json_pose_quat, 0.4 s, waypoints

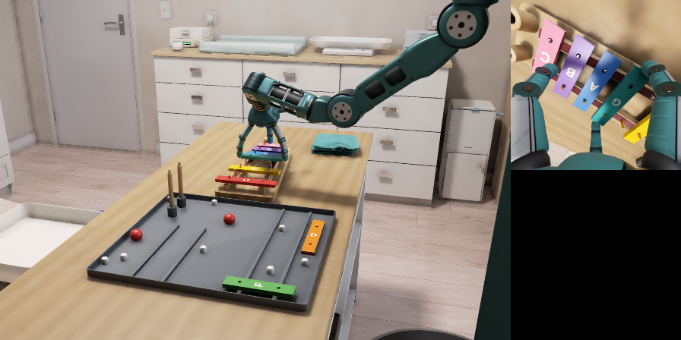R 626 -36 851, 3 -14 -99, -31 94 -15, 141, tips 0 -72 155, 71 41 152, -71 41 152. Base. Camera -165 1290 1366, 49 -79 -35, -85 -53 0
{"arm": {"position": [0.626, -0.036, 0.851], "rotation": [0.005, -0.155, 0.985, -0.074], "gripper": 0.141, "thumb": [0.000, -0.072, 0.155], "index": [0.071, 0.041, 0.152], "middle": [-0.071, 0.041, 0.152]}, "base": [0.000, 0.000, 0.000]}

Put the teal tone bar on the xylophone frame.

{"arm": {"position": [0.626, -0.036, 0.845], "rotation": [0.007, -0.151, 0.985, -0.078], "gripper": 0.126, "thumb": [0.000, -0.073, 0.155], "index": [0.057, 0.033, 0.156], "middle": [-0.057, 0.032, 0.156]}, "base": [0.000, 0.000, 0.001]}
